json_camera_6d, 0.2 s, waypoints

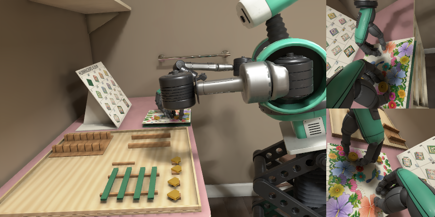R 24 5 1331, 7 96 26, -74 22 -64, 10, tips 15 34 124, 21 60 125, 4 60 125, -13 60 122, -28 62 109. L 61 33 1214, 7 96 27, 58 18 -79, 33, tips 15 -23 125, 21 -71 125, 4 -71 125, -12 -72 122, -28 -74 109. Base. Camera 385, -7 -96 -26
{"right": {"position": [0.024, 0.005, 1.331], "rotation": [0.673, 0.151, -0.724, -0.736, 0.225, -0.638], "gripper": 0.010, "thumb": [0.015, 0.034, 0.124], "index": [0.021, 0.060, 0.125], "middle": [0.004, 0.060, 0.125], "ring": [-0.013, 0.060, 0.122], "little": [-0.028, 0.062, 0.109]}, "left": {"position": [0.061, 0.033, 1.214], "rotation": [0.810, -0.213, 0.546, 0.582, 0.177, -0.794], "gripper": 0.033, "thumb": [0.015, -0.023, 0.125], "index": [0.021, -0.071, 0.125], "middle": [0.004, -0.071, 0.125], "ring": [-0.012, -0.072, 0.122], "little": [-0.028, -0.074, 0.109]}, "base": [0.000, 0.000, 0.000]}

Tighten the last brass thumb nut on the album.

{"right": {"position": [0.026, 0.023, 1.339], "rotation": [0.670, 0.140, -0.729, -0.739, 0.229, -0.634], "gripper": 0.018, "thumb": [0.014, 0.029, 0.126], "index": [0.021, 0.063, 0.126], "middle": [0.004, 0.060, 0.126], "ring": [-0.013, 0.060, 0.122], "little": [-0.027, 0.062, 0.109]}, "left": {"position": [0.059, 0.034, 1.217], "rotation": [0.702, -0.235, 0.672, 0.708, 0.132, -0.694], "gripper": 0.037, "thumb": [0.015, -0.021, 0.124], "index": [0.021, -0.072, 0.125], "middle": [0.004, -0.072, 0.126], "ring": [-0.012, -0.072, 0.122], "little": [-0.028, -0.074, 0.109]}, "base": [0.000, 0.000, 0.000]}
